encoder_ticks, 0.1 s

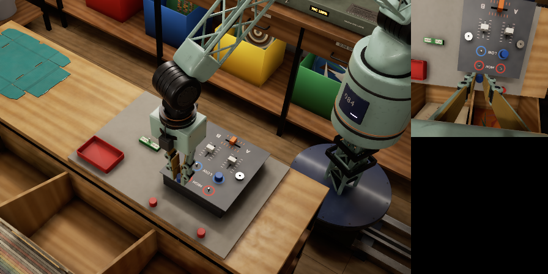R joints -5 47 85 0 50 -20, 905 82 131, -2 0 -100, -43 90 1, 22. Torso joints 166. Base. Camera 1253 761 1154, -35 -56 -75, -87 49 4
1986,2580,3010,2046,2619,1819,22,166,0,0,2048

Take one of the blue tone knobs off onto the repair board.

1974,2623,2946,2050,2626,1828,0,166,0,0,2048
